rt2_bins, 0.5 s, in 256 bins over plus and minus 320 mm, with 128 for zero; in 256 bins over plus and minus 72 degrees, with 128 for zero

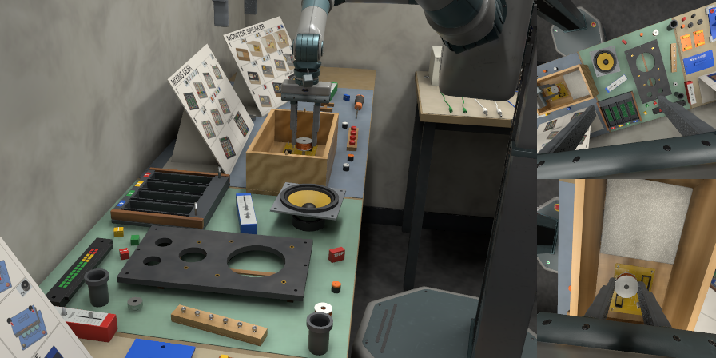R 471 32 848, 0 0 -100, 98 18 0, 45. L 482 470 1260, 0 0 -100, 0 100 0, 128. Base. Camera 29 1524 1451, 31 -85 -42, -94 -35 1

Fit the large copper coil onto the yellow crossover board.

0 128 127 120 128 128 128 185 128 128 128 128 128 128 0 128 128 128
